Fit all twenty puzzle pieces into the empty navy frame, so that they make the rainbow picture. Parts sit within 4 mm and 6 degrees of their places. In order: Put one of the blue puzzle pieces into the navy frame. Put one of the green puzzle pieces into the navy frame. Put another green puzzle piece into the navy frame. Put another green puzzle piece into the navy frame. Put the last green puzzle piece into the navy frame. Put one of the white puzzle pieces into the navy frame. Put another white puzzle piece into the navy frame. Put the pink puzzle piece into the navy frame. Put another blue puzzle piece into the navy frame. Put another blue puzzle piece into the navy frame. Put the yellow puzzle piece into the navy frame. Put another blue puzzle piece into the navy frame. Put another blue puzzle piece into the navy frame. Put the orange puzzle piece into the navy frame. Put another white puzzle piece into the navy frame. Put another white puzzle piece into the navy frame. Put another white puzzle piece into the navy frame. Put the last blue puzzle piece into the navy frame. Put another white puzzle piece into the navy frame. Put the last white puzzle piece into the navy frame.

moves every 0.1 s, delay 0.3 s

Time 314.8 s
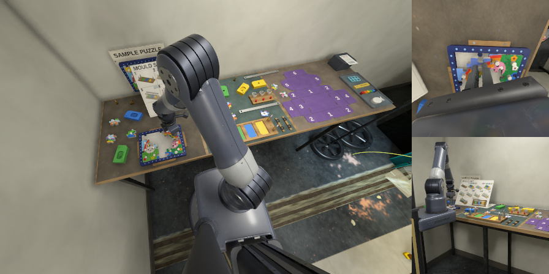C562 R457671343500600500556500417010e494544304

R501511500
R501509499500500500500
R501507499
R501506499
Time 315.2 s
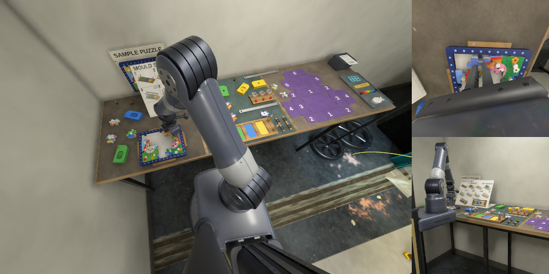C562 R458674343500600500555500417010e493545305

R501504499
R501502499
hold
R501501499
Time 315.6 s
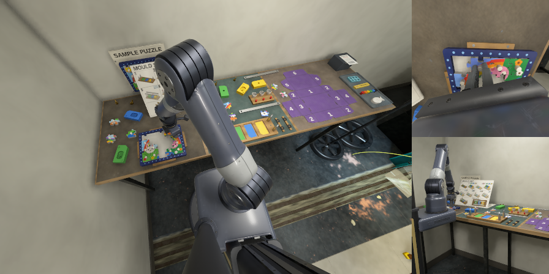C562 R458678343500600500555500417010e492547307

hold
hold
R501500498500500500516
hold
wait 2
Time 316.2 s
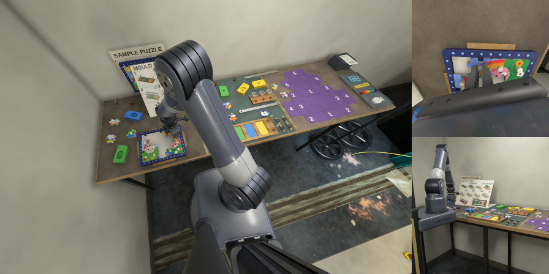C562 R458678343500600500555500417010e492548307

hold
hold
R501497499
R501492499
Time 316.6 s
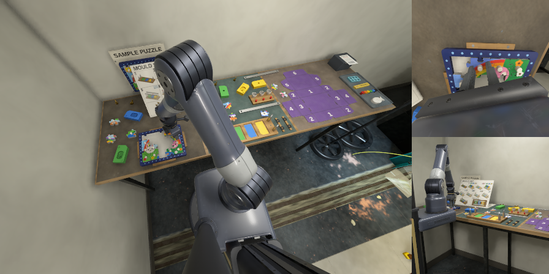C562 R458678343500600500556500417026e492548307

R503483499
R507478499500499500500
R517482499500496500500
R527489498500493500500
R538495498500490500500
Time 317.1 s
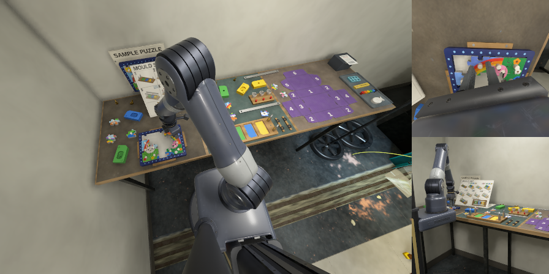C562 R458674343500600500556500417026e494545305

R546499498500488500500
R550500497500488500500
R551500497500487500500
R552501498500487499500
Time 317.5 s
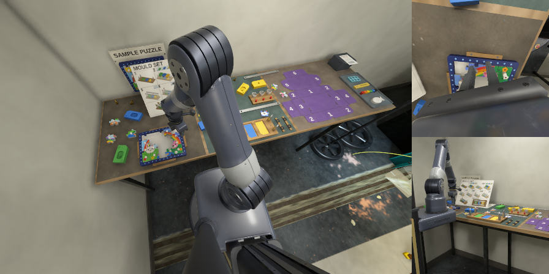C562 R469669343500600500564500423026e502539303

R551503498500487499500
R550504498500487500500
R548506497500488500500
R541507498500490500500
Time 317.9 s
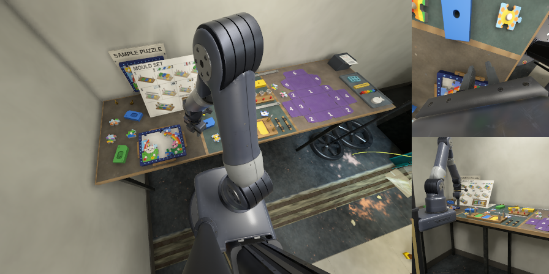C562 R491669343500600500577500436026e513535303

R531507498500492499500
R519505499500495499500
R509503499
R504501499500499500500
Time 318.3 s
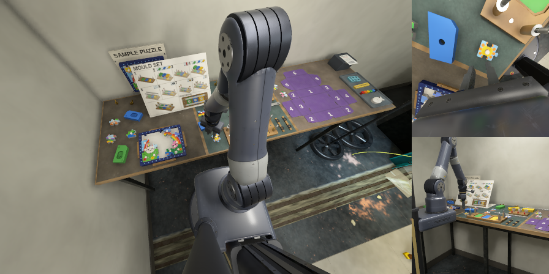C562 R511671342499600500587501451026e523534305

hold
hold
hold
R500501499
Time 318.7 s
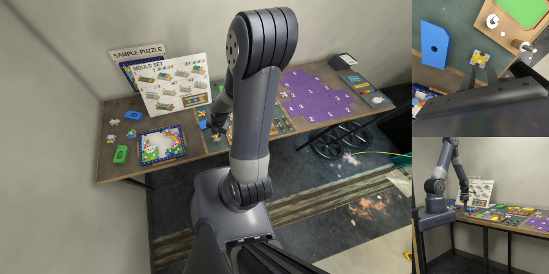C562 R517672342500600500590500456026e525534307

hold
R500501499
R500501499
R500501499
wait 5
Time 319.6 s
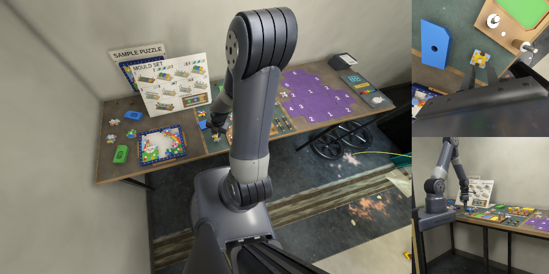C562 R517672342500600500590500456026e525535307

R501504500
R502508501
R502514501
R501519501
R501517500
R501510499
R501504499
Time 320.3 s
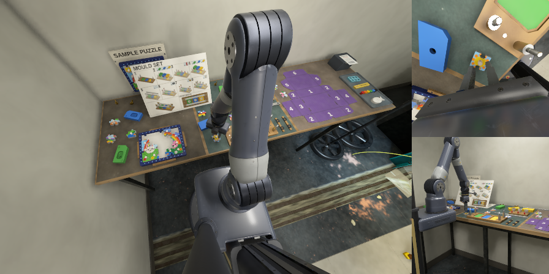C562 R517675343500600500590500456026e525537310

hold
hold
R500501499501500500480
hold
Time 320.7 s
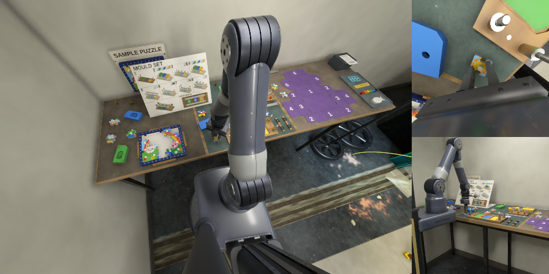C562 R517680343500600500590500456026e524540315

R501500499500500500500
R501500499
hold
hold
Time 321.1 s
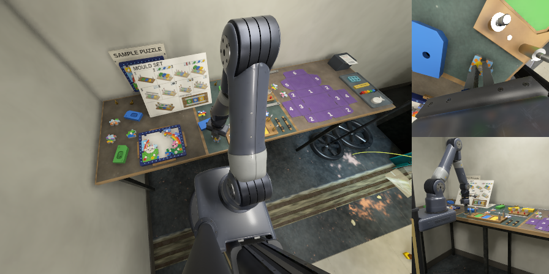C562 R517680343500600500590500456011e523540315

R500495498
R500488498
R499475499500499500500
R495466499500498500500
R485471499500494500500
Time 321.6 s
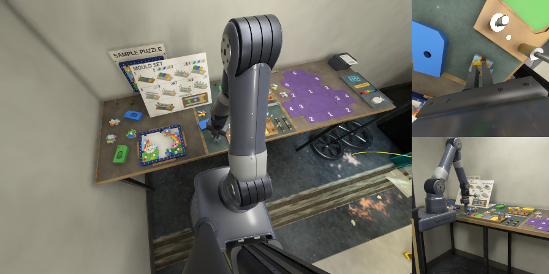C562 R517679343500600500590500456010e524539314

R475483499500490500500
R463493499500485500500
R455499499500482500500
R451501499500481500500
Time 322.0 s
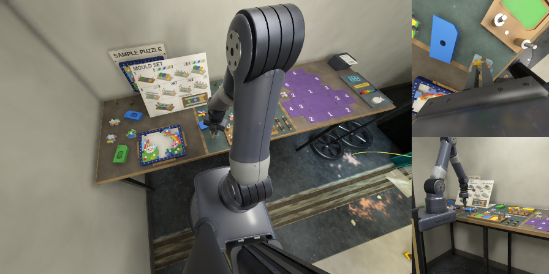C562 R512666343500600500592500462010e525532302

R450501499500480501500
R450501498500480501500
R449501499500480501500
R450500499499480500500
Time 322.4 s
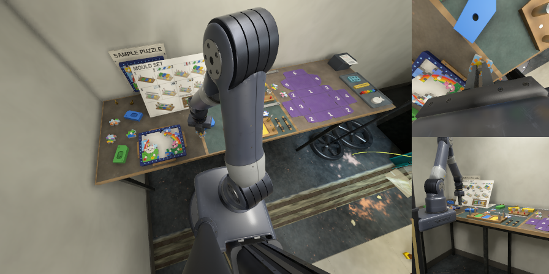C562 R492665343501600500599499488010e516533301

R450500499499480500500
R450500499500480501500
R450500499500481501500
R450501499500480501500
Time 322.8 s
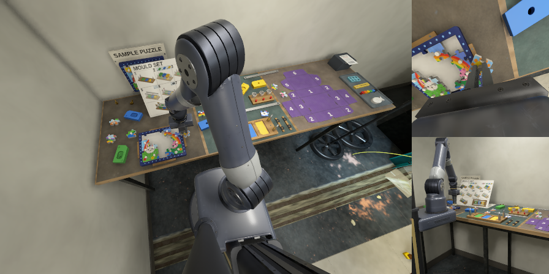C562 R469665343501600500598499519010e504537301

R450501499500480501500
R450501499500480501500
R451503499500480500500
R451507499500481500500
